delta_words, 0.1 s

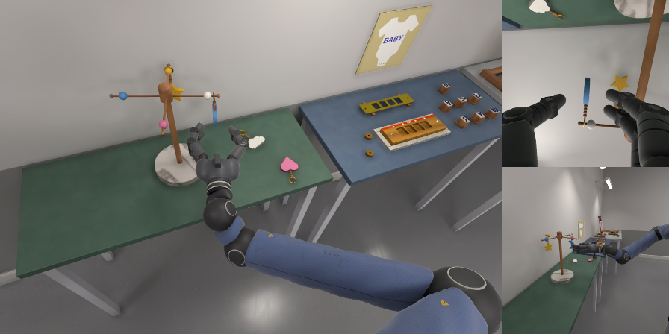R -57 632 581, -10 3 99, -100 1 -10, 68, tips 0 -46 177, 15 44 178, -15 44 178. Base. Camera 862, 5 80 59, 100 -6 0

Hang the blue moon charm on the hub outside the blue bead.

R left 2 away 10 ccw 1 close 9t500505500i500495500m500495500 B500500500
